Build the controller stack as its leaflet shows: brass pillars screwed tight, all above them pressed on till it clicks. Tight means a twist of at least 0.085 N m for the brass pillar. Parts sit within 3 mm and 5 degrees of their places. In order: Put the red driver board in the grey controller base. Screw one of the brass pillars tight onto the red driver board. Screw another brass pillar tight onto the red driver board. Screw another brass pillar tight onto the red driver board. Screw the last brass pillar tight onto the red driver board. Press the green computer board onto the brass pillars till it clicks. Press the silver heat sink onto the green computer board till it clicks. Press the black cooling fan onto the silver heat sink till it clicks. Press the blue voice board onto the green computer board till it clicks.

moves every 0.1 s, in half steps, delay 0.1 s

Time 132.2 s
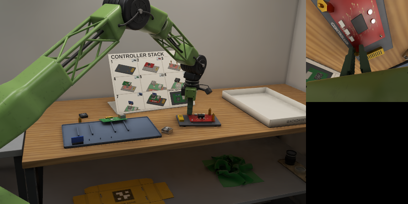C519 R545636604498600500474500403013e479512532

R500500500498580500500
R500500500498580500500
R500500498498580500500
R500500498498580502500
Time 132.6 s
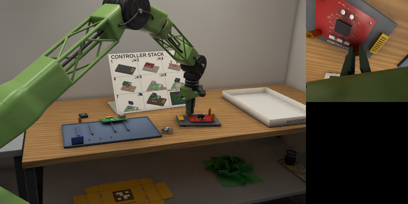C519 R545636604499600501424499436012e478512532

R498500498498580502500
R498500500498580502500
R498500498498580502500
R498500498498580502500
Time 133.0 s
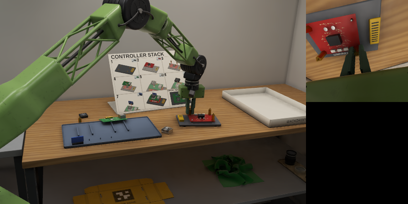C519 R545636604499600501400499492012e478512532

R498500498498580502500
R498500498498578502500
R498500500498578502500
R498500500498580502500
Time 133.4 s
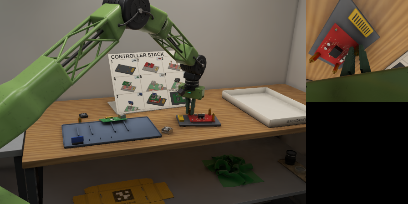C519 R545636604499600501414499551012e478512532

R498500500500580502500
R498500500500580502500
R498500500500580502500
R498500500500580502500
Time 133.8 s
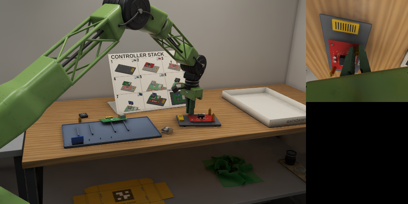C519 R545636604499600500459499591012e478512532

R498500500500580502500
R498500500498580502500
R498500500498580502500
R498500500500580500500
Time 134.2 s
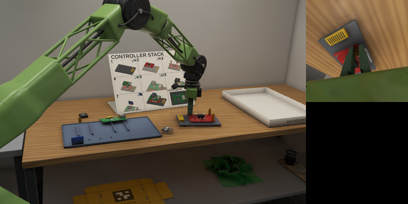C519 R545636604499600500519500598012e479512532

R498500500500580500500
R498500500498578502500
R498500500498578502500
R498500500498580502500
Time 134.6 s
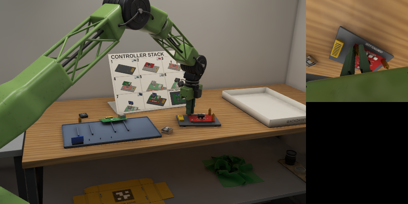C519 R545636604499600500572501569012e479512532

R498500500498580502500
R498500500498580500500
R498500500498580500500
R498500500498580502500
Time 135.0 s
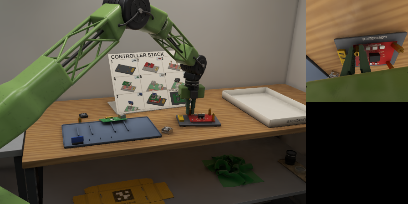C519 R545636604499600501599501515012e478512532

R498500500498580502500
R498498500498580502500
R498498500500564502500
R498498500500532502500
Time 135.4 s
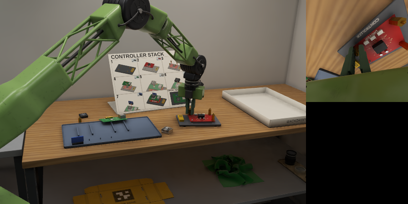C519 R545636604499600500589501455012e478512532

hold
hold
R500498500500492500514
R500498500500482500508
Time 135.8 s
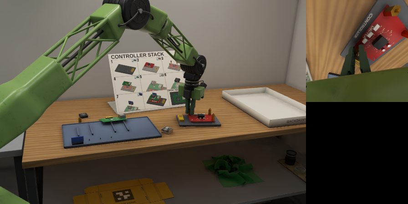C519 R545636604499600500582501442012e478512532

R498500500500456502500
R500500500502432502500
R500500500502422500500
R500500500502420500500
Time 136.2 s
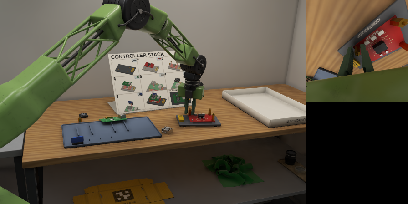C519 R545636604498600500596502471021e478512532

R500500502500420500500
R500500500500420500500
R500500500502420500500
R500500500502420500500
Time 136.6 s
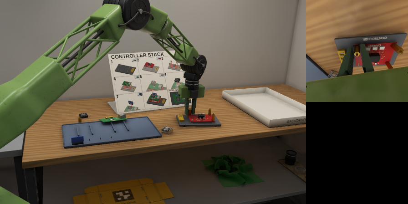C519 R545636604499600500595501532021e478513532

R500500500502420498500
R500500500502420498500
R500500500500420500500
R500500500500420500500
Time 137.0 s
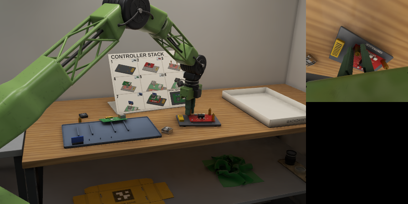C519 R545636604499600501559500581021e478512532

R500500500500420500500
R500500500502420500500
R500502500502420500500
R500500498500422500500
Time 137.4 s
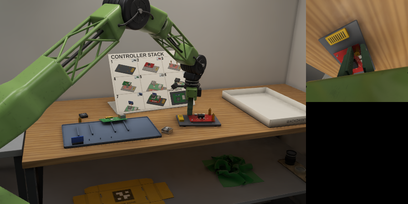C519 R545636604498600500501500600021e478512532

R500498500500422500500
R500500502502420500500
R500500500502420500500
R500500500500420498500
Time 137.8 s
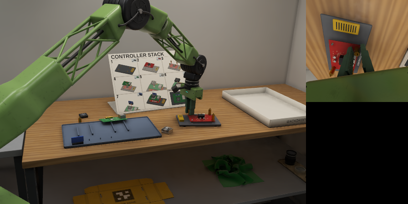C519 R545636604498600500444499583021e479512532

R500500500500420498500
R500500500502420500500
R500500500502420500500
R500500500500420500500
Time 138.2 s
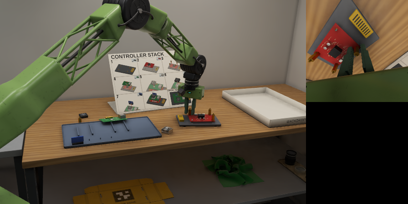C519 R545636604499600500406499535021e478512532

R500500500500420500500
R500500500502422500500
R500500500502422500500
R500500500500420500500
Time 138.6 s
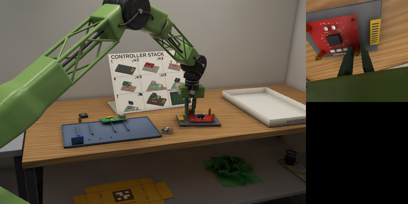C519 R545636604498600500403499474021e478512532

R500500500500420498500
R500500500502420498500
R500500500502420500500
R502500500500420500500
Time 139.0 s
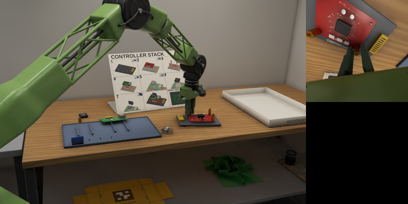C519 R545636604499600500436500423021e478512532

R500500500500420500500
R500500500502436500500
R500500500502468500500
hold
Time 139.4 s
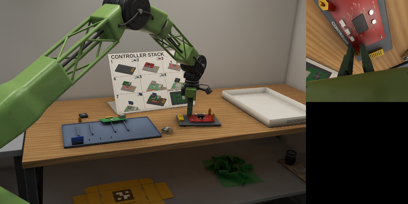C519 R545636604498600500488500401021e479512532

hold
hold
R500500500500508500486
R500500500498518500500
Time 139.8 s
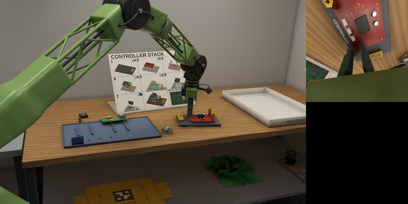C519 R545636604498600501491500400020e479512532

R500500500498542500500
R500500500500568500500
R500500500500578500500
R500500500498580500500
